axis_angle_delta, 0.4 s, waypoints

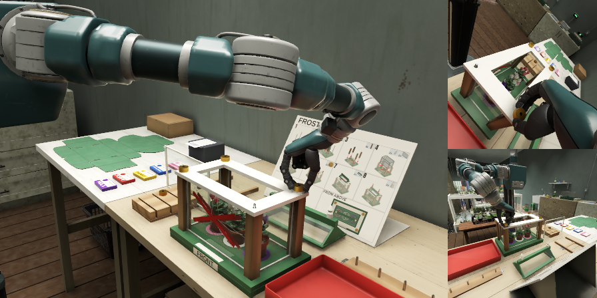R 534 -307 215, 1 0 -100, -30 95 0, 18, tips 16 30 124, 24 63 125, 6 64 125, -10 40 64, -21 39 58. Base. Camera -129 -849 565, 60 74 -30, 78 -63 1

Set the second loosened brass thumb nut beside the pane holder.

position: 0.1 0.2 0.0; rotation: 0.00 0.01 1.00 52.4; gripper: 0.3; thumb: -0.1 1.1 -0.3; index: -0.1 -0.5 -0.2; middle: 0.0 -0.7 -0.3; ring: 0.0 0.0 -0.4; little: 0.1 0.1 -0.4
base: 0.0 0.0 0.0
